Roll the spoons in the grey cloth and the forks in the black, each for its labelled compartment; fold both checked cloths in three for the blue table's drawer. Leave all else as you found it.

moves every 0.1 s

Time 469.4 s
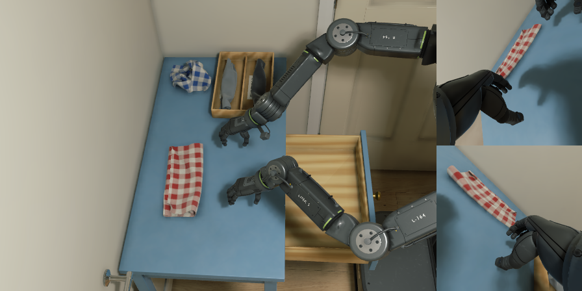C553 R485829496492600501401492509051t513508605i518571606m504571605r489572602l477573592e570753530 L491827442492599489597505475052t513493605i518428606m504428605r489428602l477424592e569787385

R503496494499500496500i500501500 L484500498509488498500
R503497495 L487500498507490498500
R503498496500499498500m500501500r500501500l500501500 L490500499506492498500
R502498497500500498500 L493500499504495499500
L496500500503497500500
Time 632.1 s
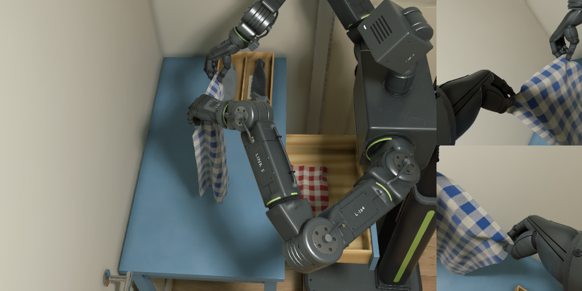C553 R477753496487594467401489507000t513538602i518549605m503548604r490545602l476547592e555710568 L469736446468592524574540446000t513462602i518452605m503453604r489457602l477455592e526731356

R492486503510504502500 L494504495497485496500
R491486501510505502500 L494504496497485496500
R490486500511505503500 L492505496498483496500
R489486500511506504500 L491505496498482496500e493489513
R488485500513506504500 L490505496498480496500e494484515
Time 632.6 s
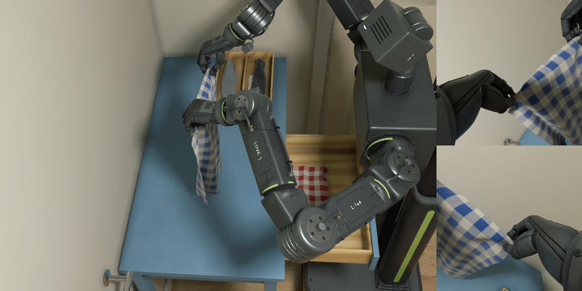C553 R472748497482597483402484512000t513538602i518549605m503548604r490545602l476547592e553704561 L465738444469594513587534464000t513462602i518452605m503453604r489457602l477455592e524728360

R487484500513506505500 L490506496498480495500e496479517
R487484499513506505500 L490506497498480495500e497477518
R487486499512506505500 L490505497499481496500e498478518
R490489499510505504500 L492503498499485497500e499480516
R493492500508503503500 L494502498499489498500e500485512
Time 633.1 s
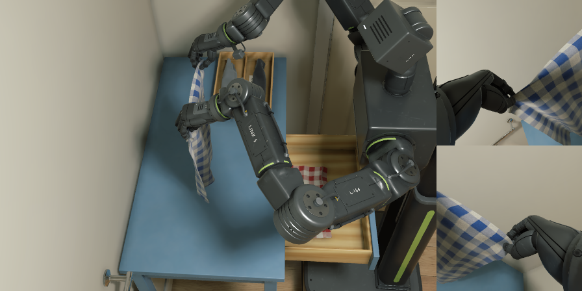C553 R466742498476597501404476516000t513538602i518549605m503548604r490545602l476547592e550697551 L461741442473596504596527488000t513462602i518452605m503453604r489457602l477455592e522719367

R497495500
R499497501502501501500 L500500500499497499500
hold
hold
hold
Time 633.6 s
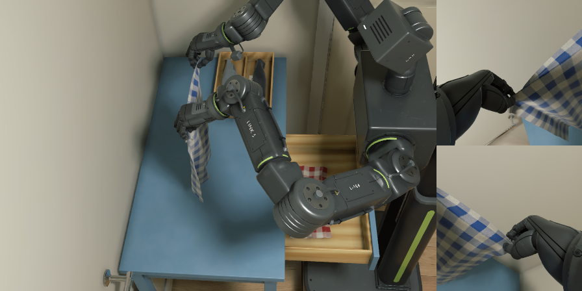C553 R465741498475597504405474517000t513538602i518549605m503548604r490545602l476547592e549696549 L460741442474597502596526492000t513462602i518452605m503453604r489457602l477455592e522717369

hold
hold
hold
hold
hold
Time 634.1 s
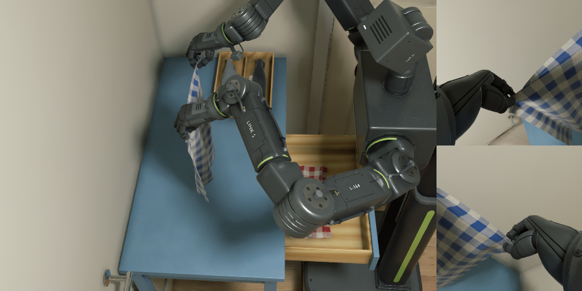C553 R465741498475597504405474517000t513538602i518549605m503548604r490545602l476547592e549696549 L460741442474597502596526492000t513462602i518452605m503453604r489457602l477455592e522717369

hold
hold
hold
hold
hold
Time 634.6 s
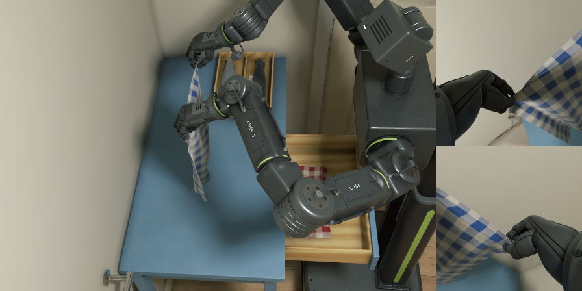C553 R465741498475597504405474517000t513538602i518549605m503548604r490545602l476547592e549696549 L460741442474597502596526492000t513462602i518452605m503453604r489457602l477455592e522717369

hold
hold
hold
hold
hold
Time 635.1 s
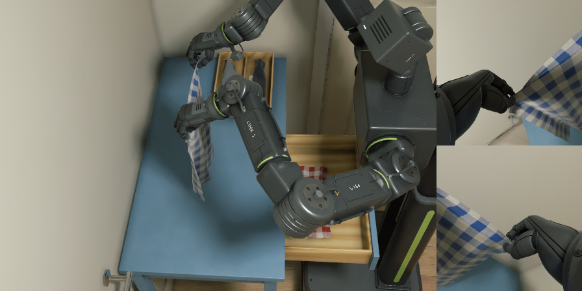C553 R465741498475597504405474517000t513538602i518549605m503548604r490545602l476547592e549696549 L460741442474597502596526492000t513462602i518452605m503453604r489457602l477455592e522717369

hold
hold
hold
hold
hold
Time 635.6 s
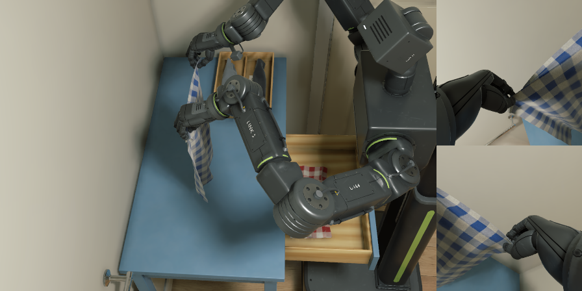C553 R465741498475597504405474517000t513538602i518549605m503548604r490545602l476547592e549696549 L460741442474597502596526492000t513462602i518452605m503453604r489457602l477455592e522717369

hold
hold
hold
hold
hold
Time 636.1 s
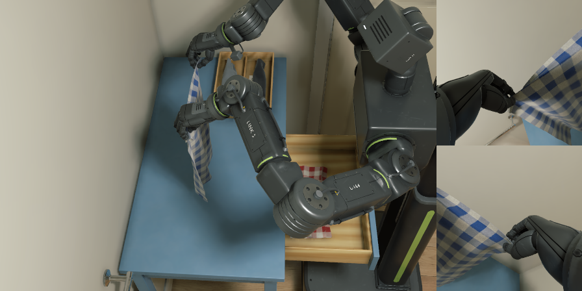C553 R465741498475597504405474517000t513538602i518549605m503548604r490545602l476547592e549696549 L460741442474597502596526492000t513462602i518452605m503453604r489457602l477455592e522717369

hold
hold
hold
hold
hold
hold
